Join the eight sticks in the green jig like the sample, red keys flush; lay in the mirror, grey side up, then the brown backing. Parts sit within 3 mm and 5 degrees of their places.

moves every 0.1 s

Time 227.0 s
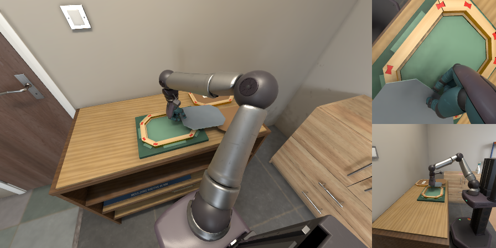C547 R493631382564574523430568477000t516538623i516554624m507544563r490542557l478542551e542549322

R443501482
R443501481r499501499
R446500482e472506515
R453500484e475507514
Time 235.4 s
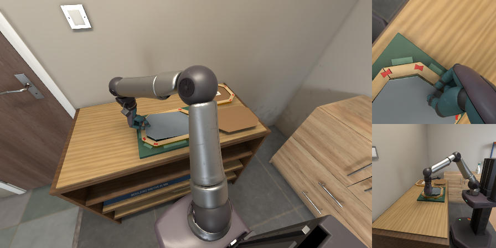C547 R451631368565573521431569478000t517543622i516558625m507545562r490543556l478542551e507546323

hold
R501501499501500498500t504515494i505477490m500500501
R499502498502500495500t505524488i507468483
R496502498503500491500t505525487i507467482
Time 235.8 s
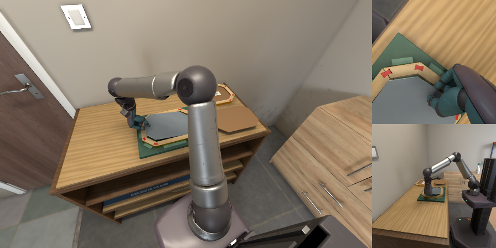C547 R451631368567570522433571479000t517543622i516556624m507545563r490543556l478542551e505546323

R495501498504500488500t505526486
R495500497506500486500i506471484
R497498498508501484500
R498496498509501483500i506470483
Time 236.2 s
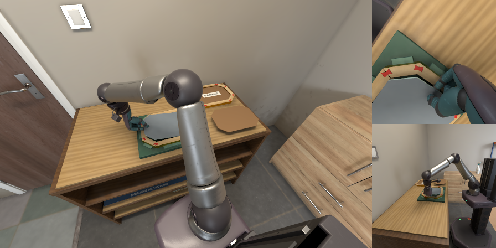C547 R450631368579556526446583484000t517544622i516555624m507545563r490543556l478542551e497549324

R499496499509501482500
R500495499510501482500
R501495499510501482500
R502495499511501483500
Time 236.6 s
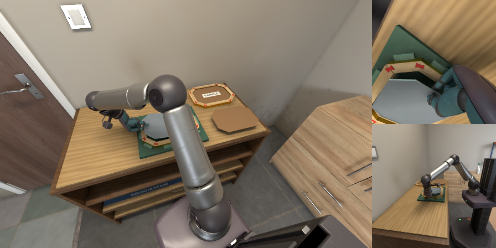C547 R450628368589534530466594495000t517543622i517554624m507545563r490543556l478542551e487552323

R502495500511501483500
R502494500512502483500
R503494500512502484500
R503495500511502486500
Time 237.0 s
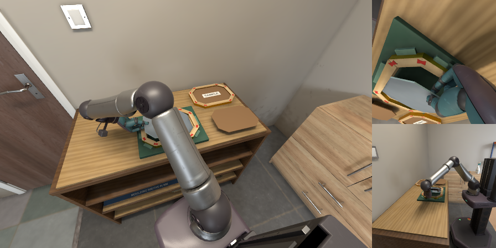C547 R450626368594511531486599509000t517542622i517553624m507545563r490543556l478542551e479556322

R503495500509502488500e485511501
R502496500507501491500
R502497500506501493500
Rt503529484i505473485
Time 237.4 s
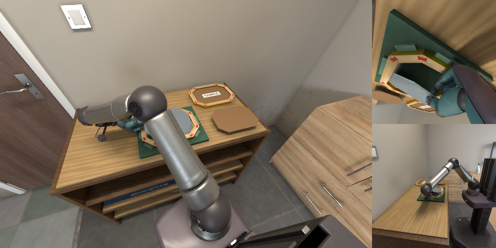C547 R451624368595496530498598519000t518541623i517553623m507545563r490543556l478542551e475559322

R501499500
hold
hold
hold
R503499500
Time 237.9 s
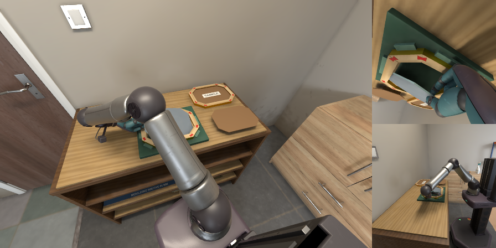C547 R451624368595494530499598520000t518541623i517553624m507545563r490543556l478542551e474559322

R504499501499500500500
R505499501
R505500501
hold
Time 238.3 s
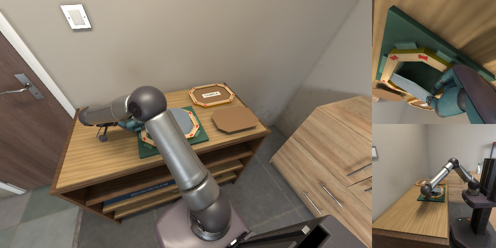C547 R452624368595495530499598519000t518540623i517552624m507545563r490543556l478542551e475559322

hold
hold
R502500500498500502500t502526487i504478488m500500499
R502501499496499505500t502523489i504481490
R502502499494499508500t501521491i503483492
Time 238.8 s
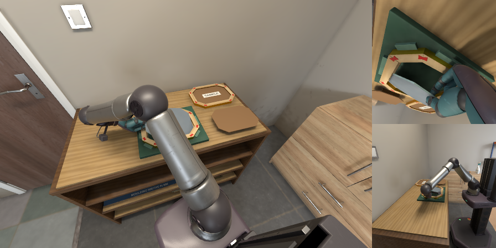C547 R452625368595499531495599516000t517540623i517552623m507545562r490543556l478542551e476558322

R502503499492498511500t501519492i503484493
R501503500490498514500t502518492i503485493
R502503500489498516500t502518492i502486494
R503503500488498517500t502517493i502486494
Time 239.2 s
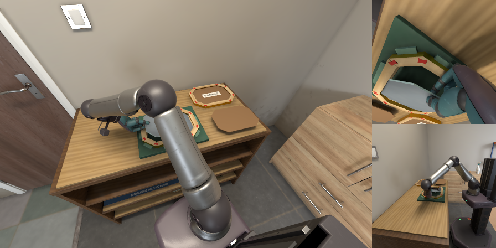C547 R451627368593519532479598504000t516541623i517553624m507545562r490543556l478542551e482555322

R503503500489498517500t502516493
R504502501489499518500t502515494i503486494
R505502501490499518500
R505502501491499519500t501514494
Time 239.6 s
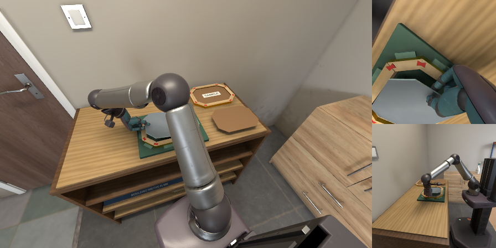C547 R451629368586542530459591491000t517542622i519554624m507545562r490543556l478542551e490551323

R506502502491499519500t501513495i501485493
R507501502491500519500e533492503
R507501502491500519500
R507502502492500517500t501510496i502483492
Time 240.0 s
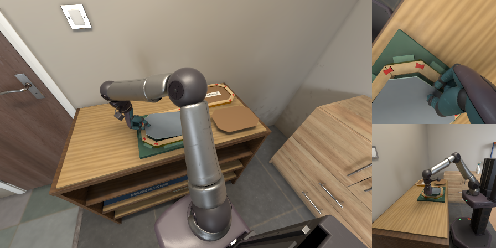C547 R451630368574563525440578482000t517544622i518556625m507545562r490543556l478542551e501547323

R507502502493500514500
R506502501495500511500
R506502501496500508500
R506501501498499505500i494480491
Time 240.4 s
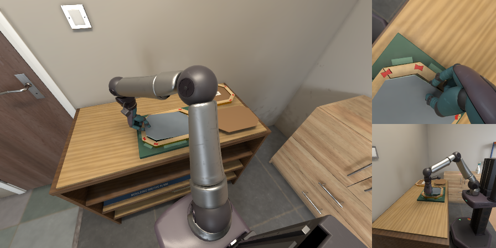C547 R451631368566573521431569478000t521543622i526557625m507545562r490543556l478542551e507546323

hold
R506502501
hold
Rt497511496i491479490
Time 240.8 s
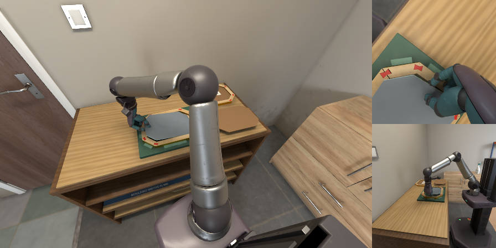C547 R451630368565573522430569479000t523542622i529556625m507545562r490543556l478542551e508546323

Rt498515494i492476488m500500501
R504502500499500499500t500524488i497466480
R500502499500500495500t505524488
R497503498502500491500i506469483
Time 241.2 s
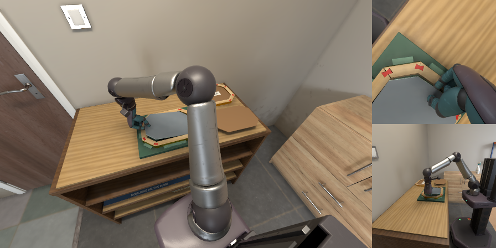C547 R451631368568570522434572479000t516543622i517556624m507545563r490543556l478542551e506546324

R495502498504500488500t507525488
R495500497506500486500
R495498498508501484500
R498497498509501483500i507469482
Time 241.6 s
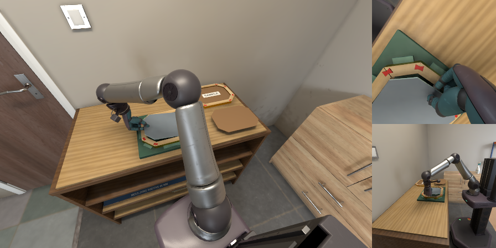C547 R450631368580554526448584485000t516543622i516555624m507545563r490543556l478542551e497549324

R499496499509501482500
R501495499509501482500
R501495500510501482500
R501495500511501483500t506526486i506471484
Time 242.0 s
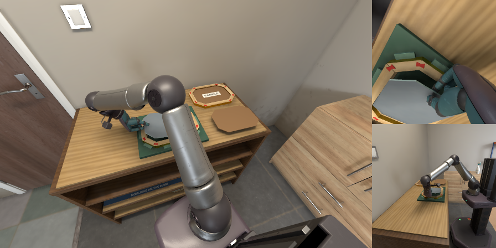C547 R450628368590532530468595496000t517542623i517553623m507545563r490543556l478542551e487552323

R501495500511501483500
R502494500512502483500
R503495500512502484500
R503495500511502486500t507529485i506473484
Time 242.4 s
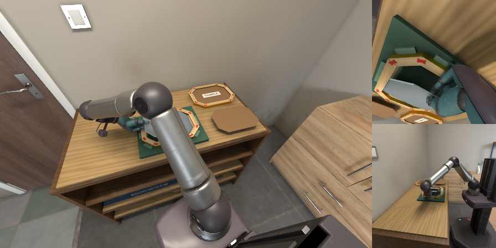C547 R451626368595509531487599510000t517540623i517552623m507545563r490543556l478542551e479556322

R502495500510501488500
R502496500507501491500
R502497500505501493500
Rt506530483i506475485
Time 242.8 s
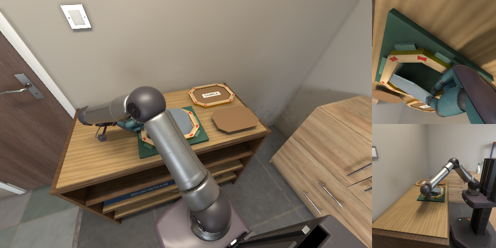C547 R451624368595496530498598519000t518540624i517551623m507545563r490543556l478542551e474558321

R502499500502500498500
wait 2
R501499499
hold
R502499500
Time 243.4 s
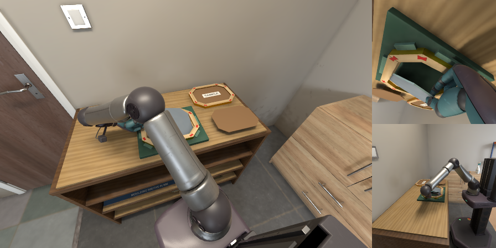C547 R451624368595495530499598520000t518539623i517551623m507545563r490543556l478542551e474559321

R504499501e503501504
R505499501
R505499501t504531483i505476486
R504499500
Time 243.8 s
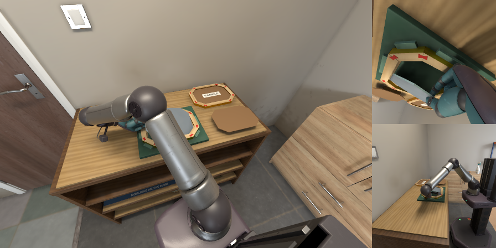C547 R452624369595495530499598520000t517539623i517551623m507545563r490543556l478542551e475559322

hold
hold
R502501499498500502500t505528486i505478488
R501501499496499505500t504525488i504481490
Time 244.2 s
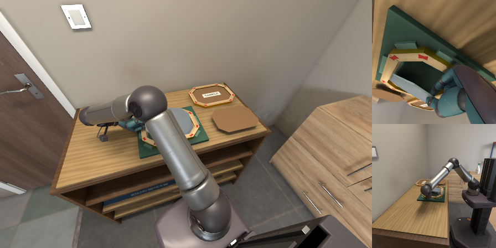C547 R452624368595496530498598518000t517539623i517551623m507545563r490543556l478542551e475558322

R501502499493499509500t504523490i503483492
R501503500491499511500t504521491i503485493
R501504500490498514500t503519492i502486494
R502504500489498515500i502487494
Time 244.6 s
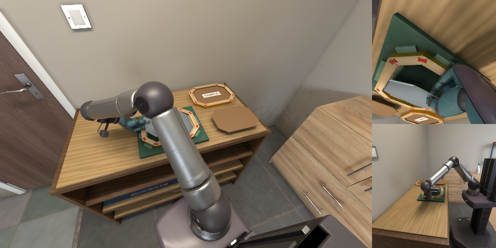C547 R451626368594513531484598508000t516540623i517552623m507545563r490543556l478542551e480556322

R503503500489498517500t504518492
R503502501489499518500t504517493i502487494
R504502502490499518500
R504502503490499519500t504515494
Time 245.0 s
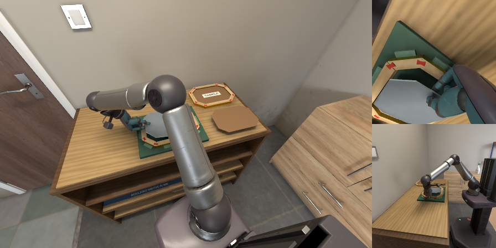C547 R451628369588536530464593495000t517541623i517553624m507545563r490543556l478542551e488552323

R505502503491499519500
R505501504491499519500
R506501504491499519500t503513495
R506502505491500519500
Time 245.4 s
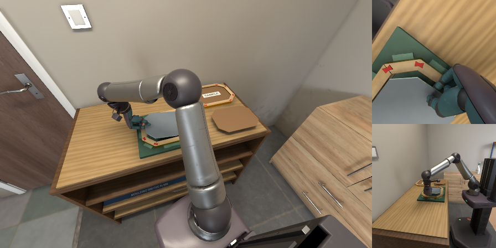C547 R451630369577559526444581484000t517542622i516555624m507545563r490543556l478542551e498548323

R506502505492500517500e529496505
R506502505494500514500
R506502504496500511500
R506501503497500508500t502510496
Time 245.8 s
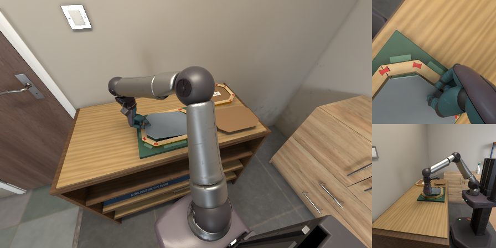C547 R451631370567571522432570479000t517543622i516557625m507545563r490543556l478542551e505547325

R506501503498500506500
hold
hold
Rt501509497
hold
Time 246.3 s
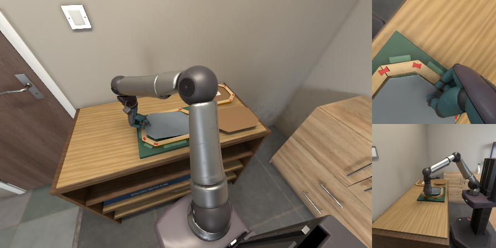C547 R451631370564574521430568478000t517542622i516558625m507545563r490543556l478542551e507547324

R505501502t502513495i505475489
R503502500500501498500t503523490i507467482
R500503497502501494500t503524489i508466481
R498503495503500490500t503524488i507467482
R496502494504500488500i507469483
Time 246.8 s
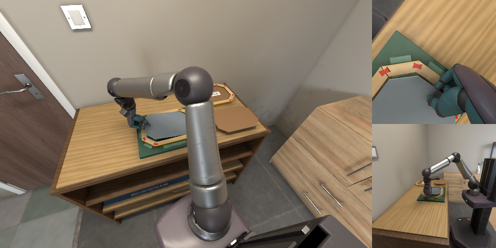C547 R451631369570568522435573480000t517542622i516555624m507545563r490543556l478542551e504547324

R496500494506500486500
R496498495508500484500t503525488i507469482
R498497496509501483500
R499496498509501483500
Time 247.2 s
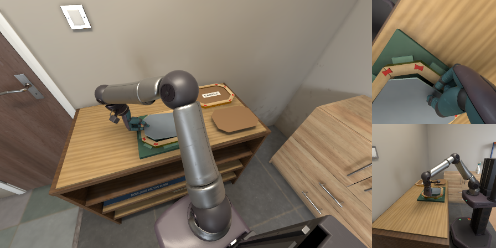C547 R450631368582551527451586487000t517542622i517554624m507545563r490543556l478542551e494550324

R500495499509501483500
R501495500510501482500
R502495499511501482500t503527486
R502495499511501482500
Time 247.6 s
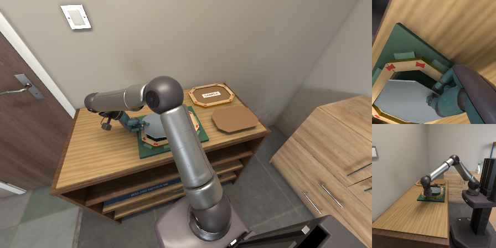C547 R450628368591529530470595498000t517541623i517553623m507545563r490543556l478542551e485553323

R502494500511502483500
R502494500512502484500
R502495501511502486500i506473483
R502495500510502488500
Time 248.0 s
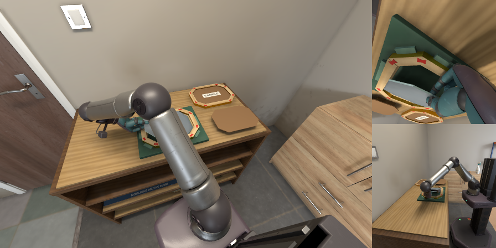C547 R451626368595506531490599512000t516540623i517552623m507545563r490543556l478542551e477557321

R502496500507501491500
R503497500505501493500t504530484i506474485e493507501
R502498500503500496500
hold
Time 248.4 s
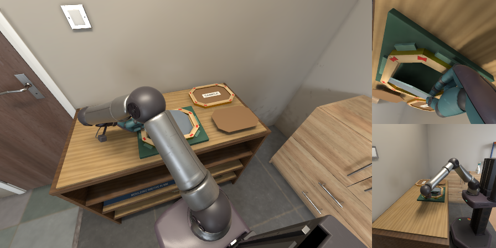C547 R451624368595495529499598519000t517540623i517551623m507545563r490543556l478542551e474559321

hold
hold
R503499500
R504499500
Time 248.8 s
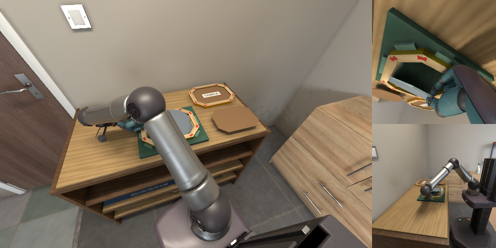C547 R451624368595495530499598519000t517540623i517551623m507545563r490543556l478542551e474559321

R505499500
R505499500
hold
hold
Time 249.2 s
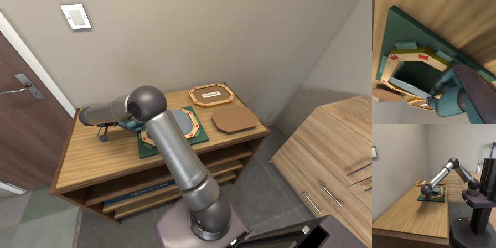C547 R452624368595495530499598519000t517540623i517551623m507545563r490543556l478542551e475558321

hold
R501500500499500502500t503528486i505477487
R501501500496500505500t502524488i504480489
R501502499494499508500t502522490i504482491
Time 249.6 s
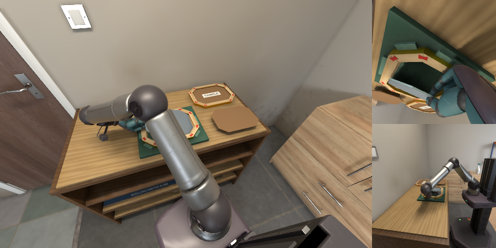C547 R452625368595499530495598517000t516539623i517551623m507545563r490543556l478542551e476558321

R501503499491498511500t502520491i503484492
R501503499490498513500t502519492i503486494
R501503499489498515500t502518492
R502503500489498517500
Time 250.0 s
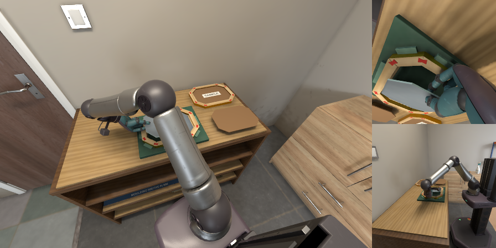C547 R451627368593518531479598504000t519540623i525552624m507545563r490543556l478542551e481555322

R503503500489499518500t499517493
R504502500490499518500t498516493
R505502501490499518500
R505502501490499519500t499515494i494485492e531490503
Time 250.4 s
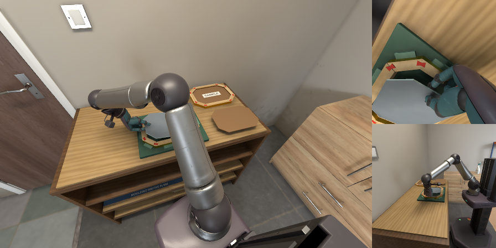C547 R451629368586542529459591492000t520540623i526552624m507545563r490543556l478542551e490550322

R506502502490499519500e533491503
R507501502491499519500t500514495
R506501502492500519500t505513495i503486494
R506501502493500517500
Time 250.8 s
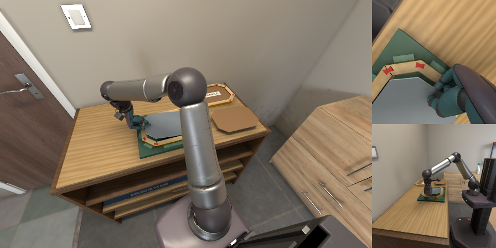C547 R451630368574563525439578483000t516542622i517555624m507545563r490543556l478542551e501547323

R506502501493500514500
R506502501494500511500
R506502501496500508500t504510496
R505501501498500505500
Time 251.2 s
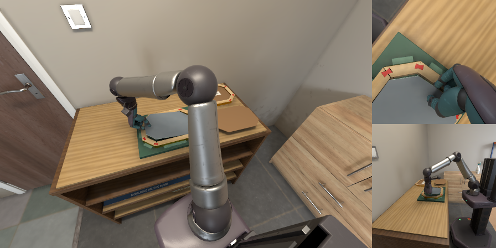C547 R452631369566573521431569479000t517543622i518558625m507545563r490543556l478542551e507546323

R505501501
R505501501499500502500t504510497i502481492
hold
hold
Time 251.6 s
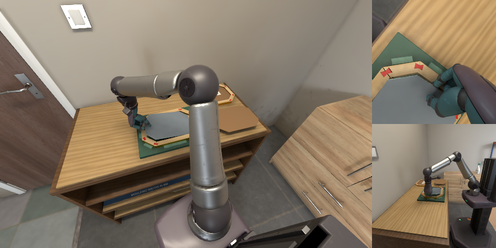C547 R452631369565573521430568478000t519543622i521558625m507545563r490543556l478542551e508545323

Rt502509497i499479491
R505502500499500500500t502513495i500474487
R502502499500500498500t504523489i503466481
R499503498501500495500t507524488
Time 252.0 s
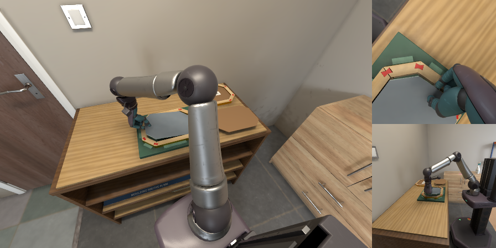C547 R451631368566572521432570479000t516542622i516556624m507545563r490543556l478542551e507546323

R496503497503500491500t507525487i507469483
R494502497504500488500
R494500497506501486500
R495498497507501484500i507469482
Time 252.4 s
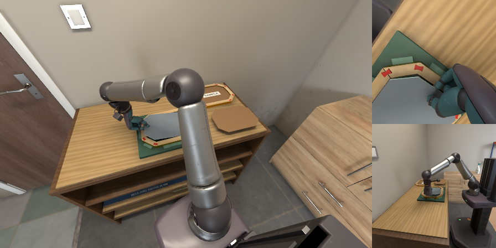C547 R450631368577559525444581483000t516543622i516555624m507545563r490543556l478542551e499548324

R497496498509501483500
R499496499509501482500
R500495499510501482500
R501495499510501482500
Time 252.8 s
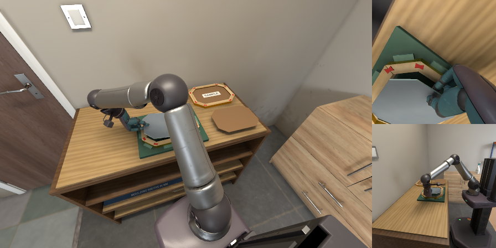C547 R450629368588537529463593494000t517542622i517553623m507545563r490543556l478542551e489551323

R502495499510501482500t506526486i507472483
R502495500511501483500
R502495500512502483500
R502494500512502484500e479512499
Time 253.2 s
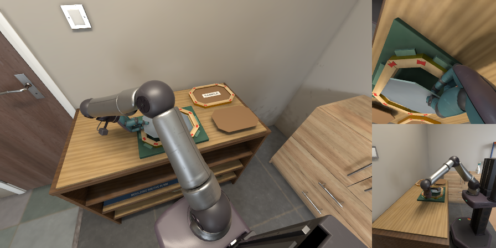C547 R450626368594514531483598507000t517540623i517552623m507545563r490543556l478542551e480555322

R502495500511502486500t506528486i506474485
R503495501510502488500
R503496500507501491500
R502497500505501493500t505530484
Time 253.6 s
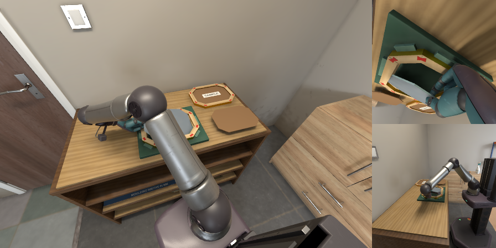C547 R451624368596498530497598518000t518539623i517551622m507545563r490543556l478542551e475558321

R502498499503500496500
R501499500
hold
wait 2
R503499500
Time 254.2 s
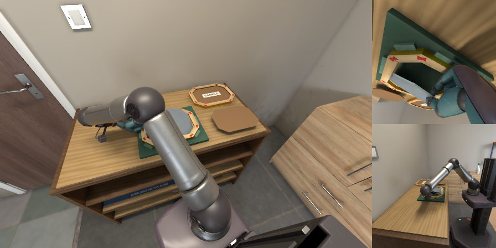C547 R451624368595495529499598520000t518539623i517551622m507545563r490543556l478542551e474559321

R504499500
R505499501
R505499501t504531483i505476486
hold
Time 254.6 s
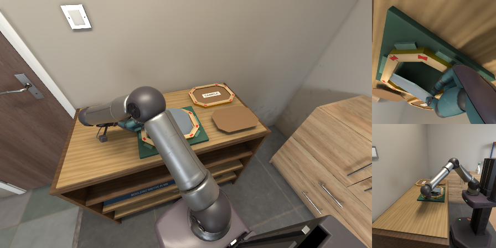C547 R452624368595495529499598520000t517539623i517551622m507545563r490543556l478542551e474559321

hold
hold
R502500499498500502500t504528486i504478488
R501501499496499505500t504525488i504481490
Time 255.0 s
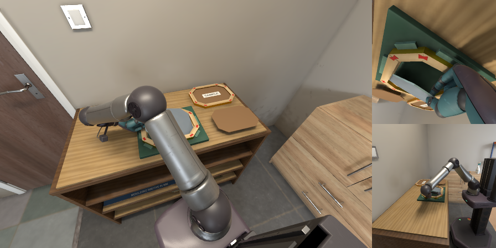C547 R452624368595496530498598519000t517539623i517551623m507545563r490543556l478542551e475558321

R501502499493499508500t503522490i503483492
R500503499491498511500t503520491i503485493
R500503499490498514500t503519492i503486494
R501503499489498516500t503518493i502487494
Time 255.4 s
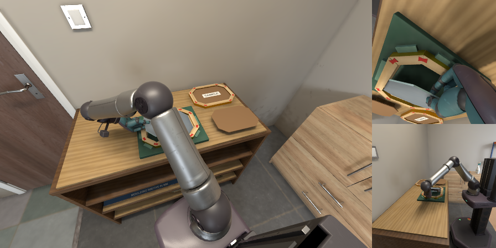C547 R452626368594513531484598508000t518540623i520552623m507545563r490543556l478542551e479556322

R501503499489498517500
R502503500489499518500t501517493i499486493
R503502501490499518500t503516493i502487494
R503501501491499518500
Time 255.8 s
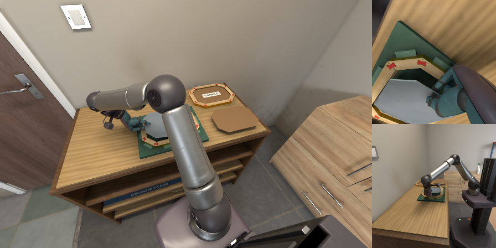C547 R451628368588536530463593495000t517541623i517553624m507545563r490543556l478542551e488551322

R504501501491499519500t503515494e531490503
R505501501491499519500
R506501502491499519500t503513495
R506502502492500518500
